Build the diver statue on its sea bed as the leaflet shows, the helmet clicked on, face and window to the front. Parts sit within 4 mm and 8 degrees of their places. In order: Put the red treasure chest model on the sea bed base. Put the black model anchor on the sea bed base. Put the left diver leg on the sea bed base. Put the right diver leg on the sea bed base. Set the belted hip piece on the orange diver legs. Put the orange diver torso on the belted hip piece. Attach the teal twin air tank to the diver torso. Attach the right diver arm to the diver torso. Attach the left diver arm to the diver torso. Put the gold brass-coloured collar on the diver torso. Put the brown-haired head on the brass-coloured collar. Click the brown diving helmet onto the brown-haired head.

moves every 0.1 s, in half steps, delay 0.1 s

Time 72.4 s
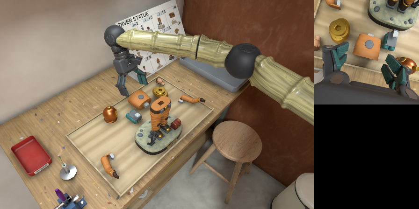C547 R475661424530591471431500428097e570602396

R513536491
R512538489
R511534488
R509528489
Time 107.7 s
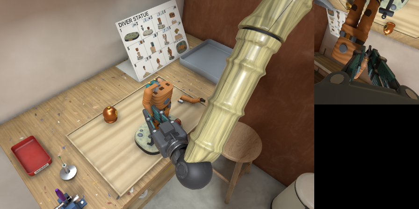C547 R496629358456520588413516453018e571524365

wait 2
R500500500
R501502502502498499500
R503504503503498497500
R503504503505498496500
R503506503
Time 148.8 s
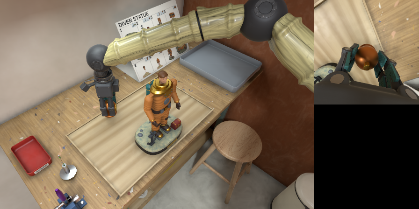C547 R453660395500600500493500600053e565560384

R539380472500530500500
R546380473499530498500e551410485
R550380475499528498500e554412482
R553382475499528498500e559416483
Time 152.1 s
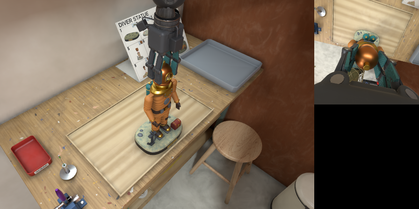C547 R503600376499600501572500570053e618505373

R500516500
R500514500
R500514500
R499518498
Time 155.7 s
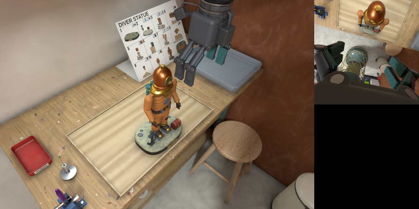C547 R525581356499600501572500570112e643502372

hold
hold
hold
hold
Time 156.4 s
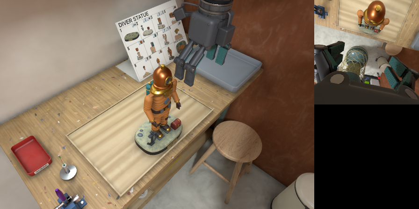C547 R525581356499600500572500570112e643502372

done
